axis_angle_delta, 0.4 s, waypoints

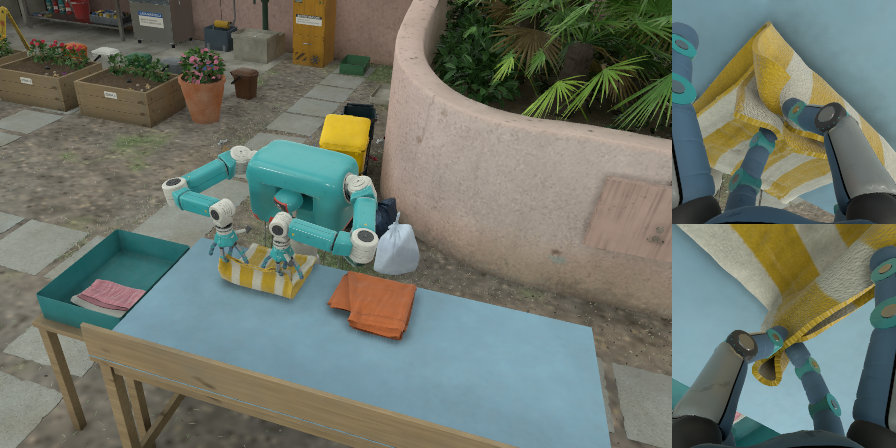R 462 -107 912, -5 2 -100, 100 8 -5, 1, tips 0 -4 123, 76 0 122, 0 11 124, -76 0 122. L 443 113 912, -5 -1 -100, 100 8 -5, 3, tips 0 8 124, 75 0 122, 0 -9 124, -76 0 121. Base. Camera 1758 844 2095, -78 -31 -54, -40 91 5

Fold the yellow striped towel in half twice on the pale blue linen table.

right position: -0.8 1.2 0.8; rotation: -0.78 -0.62 0.13 1.2; gripper: 0.0; thumb: 0.0 2.5 -1.9; index: 0.0 0.0 0.0; middle: 0.0 -3.4 -2.8; ring: 0.0 0.0 0.0
left position: -0.8 1.4 0.3; rotation: -0.73 -0.68 0.06 0.8; gripper: 0.0; thumb: 0.0 -2.6 -1.9; index: 0.1 0.0 0.0; middle: 0.0 3.4 -2.9; ring: 0.1 0.0 0.1
base: -8.1 0.0 0.1
